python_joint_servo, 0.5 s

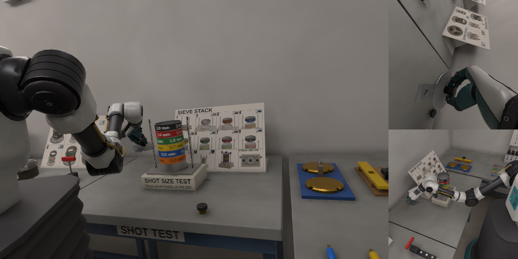R joints 46 -2 76 6 -67 -63, 711 -224 138, 49 -41 -77, 64 77 0, 22, tips 16 28 124, 24 62 125, 5 66 125, -10 41 57, -22 41 52. Torso joints 335. Base. Camera -487 -409 367, 98 -6 -17, -8 -99 -11
arm.servo_j([0.801, -0.030, 1.325, 0.110, -1.176, -1.096])
arm.gripper.move(0.022)
arm.move_thumb(0.016, 0.028, 0.124)
arm.move_index(0.024, 0.062, 0.125)
arm.move_middle(0.005, 0.066, 0.125)
arm.move_ring(-0.010, 0.041, 0.057)
arm.move_little(-0.022, 0.041, 0.052)
torso.move(0.335)
base.move(0.000, 0.000, 0.000)

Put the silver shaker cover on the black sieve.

arm.servo_j([0.848, 0.241, 1.639, 0.645, -1.593, -1.260])
arm.gripper.move(0.007)
arm.move_thumb(0.018, 0.056, 0.113)
arm.move_index(0.022, 0.049, 0.120)
arm.move_middle(0.005, 0.051, 0.119)
arm.move_ring(-0.010, 0.042, 0.057)
arm.move_little(-0.022, 0.041, 0.051)
